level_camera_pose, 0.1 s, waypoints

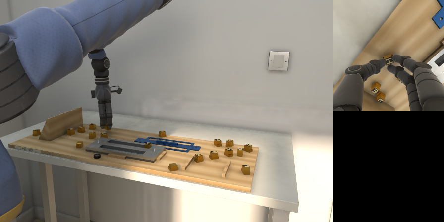R -268 389 1242, 5 100 -5, 30 -6 -95, 9, tips 0 -19 176, 15 19 178, -15 7 177. Base. Camera 447, 0 26 97, 100 -1 0
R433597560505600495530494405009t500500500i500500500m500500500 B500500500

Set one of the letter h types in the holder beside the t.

R435595558505600495533494406000t500504499i500495498m500501501
